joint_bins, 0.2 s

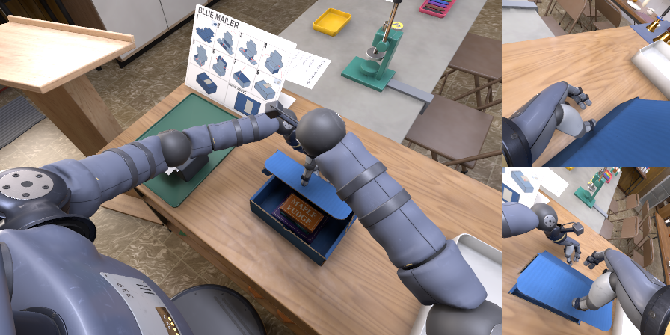R joints 86 17 -78 98 61 -93 72, 529 19 250, -17 -1 -98, 98 9 -17, 73, tips 15 3 125, 24 91 126, 7 91 126, -10 40 66, -21 39 60. L joints 53 18 -53 53 87 -57 20, 632 29 53, -41 -66 -62, -91 25 33, 28, tips 16 -26 124, 23 -69 125, 6 -69 125, -10 -40 66, -21 -39 59. Torso joints 721. Base. Camera 213 -135 794, 34 41 -85, 73 -68 -4

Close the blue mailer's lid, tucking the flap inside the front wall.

121 131 123 142 119 129 140 193 128 128 128 128 128 128 128 128 128 128 128 128 128 128 128 126 130 128 134 127 129 131 76 128 128 128 128 128 128 128 128 128 128 128 128 128 128 128 128 128 128 128
